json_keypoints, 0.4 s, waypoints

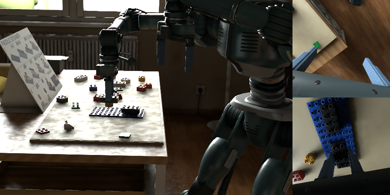R 431 -306 77, 0 1 -100, 68 74 1, 30. L 444 57 255, 0 0 -100, 0 100 0, 110. Base. Camera 1360 1111 520, -59 -77 -25, -79 61 2
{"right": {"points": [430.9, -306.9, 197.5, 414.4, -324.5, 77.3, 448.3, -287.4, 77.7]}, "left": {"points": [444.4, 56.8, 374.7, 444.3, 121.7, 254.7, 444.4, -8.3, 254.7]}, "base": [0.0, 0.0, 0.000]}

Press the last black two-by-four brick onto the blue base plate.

{"right": {"points": [418.1, -306.1, 190.3, 410.8, -312.6, 70.2, 424.3, -298.0, 70.3]}, "left": {"points": [444.4, 56.6, 374.4, 444.4, 121.6, 254.4, 444.5, -8.4, 254.4]}, "base": [-0.2, -0.1, 0.000]}
